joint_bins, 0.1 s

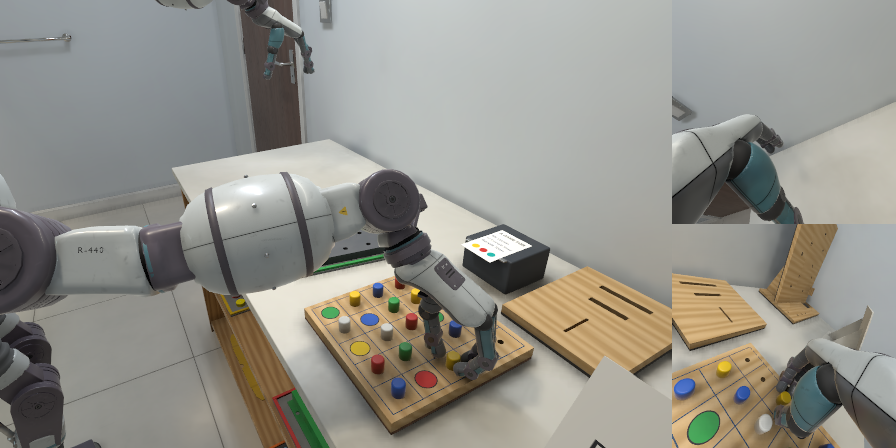R joints 26 40 13 69 3 -75 59, 590 -821 48, 1 1 -100, 19 -98 -1, 19, tips 21 38 152, 33 78 154, 9 78 154. L joints 102 22 -95 76 59 -65 63, 879 -3 340, 0 0 -100, -100 0 0, 119, tips 22 14 152, 30 -130 154, 6 -130 154. Torso joints 548. Camera 174 -1078 512, 55 69 -47, 77 -64 -3

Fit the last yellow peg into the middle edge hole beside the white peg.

128 129 129 133 129 123 127 44 128 128 128 128 128 128 128 128 128 128 128 128 128 128 128 128 255 128 128 128 128 128 128 128 128 128 128
